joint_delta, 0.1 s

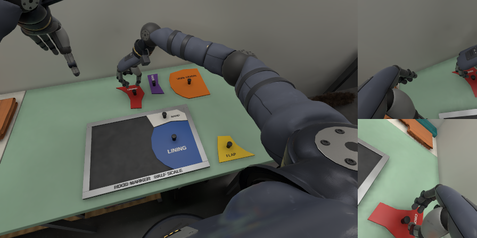R joints 70 31 -69 60 93 -61 -41, 674 -165 69, 0 0 -100, 49 87 0, 26, tips 14 27 124, 24 67 125, 6 67 125, -10 40 66, -21 39 60. L joints 88 11 -67 84 50 -98 62, 611 -9 280, 0 0 -100, -100 0 0, 96, tips 15 12 123, 21 -106 124, 4 -106 125, -13 -107 122, -28 -104 102. Torso joints 640. Camera 112 -39 562, 50 -32 -81, -53 -85 0

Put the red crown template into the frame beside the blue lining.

R478490503479497516478495t501503500i500499500m500498500r500500499l500500500
